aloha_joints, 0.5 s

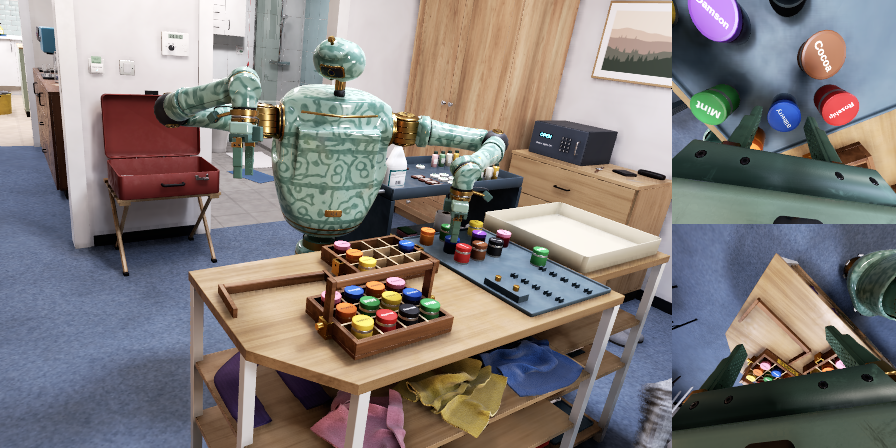R joints 112 65 -79 110 140 -126 18, 472 -331 273, 20 1 -98, -93 31 -19, 110. L joints 94 76 -97 127 112 -98 149, 377 335 65, -1 1 -100, 92 -39 -1, 59. Torso joints 296. Base. Camera 1723 -439 617, -90 26 -35, 24 97 10
[1.639, 1.326, -1.695, 2.215, 1.949, -1.717, 2.601, 0.54, 1.961, 1.139, -1.385, 1.922, 2.442, -2.198, 0.313, 1.00, 0.296, 0.000, 0.000, 0.000]

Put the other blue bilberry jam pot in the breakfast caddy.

[1.600, 1.323, -1.704, 2.208, 1.888, -1.667, 2.584, 0.32, 1.961, 1.138, -1.385, 1.922, 2.442, -2.198, 0.313, 1.00, 0.296, 0.000, 0.000, 0.000]
